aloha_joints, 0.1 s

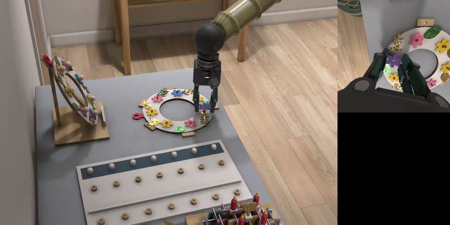R joints 135 63 39 119 102 73 -47, 623 -373 45, 0 -1 -100, 100 4 0, 34. Torso joints 501. Camera 617 842 961, 8 -78 -62, -99 -11 1
[2.354, 1.096, 0.678, 2.073, 1.781, 1.276, -0.816, 0.31, 0.501]

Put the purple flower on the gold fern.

[2.348, 1.093, 0.677, 2.071, 1.780, 1.271, -0.815, 0.26, 0.501]
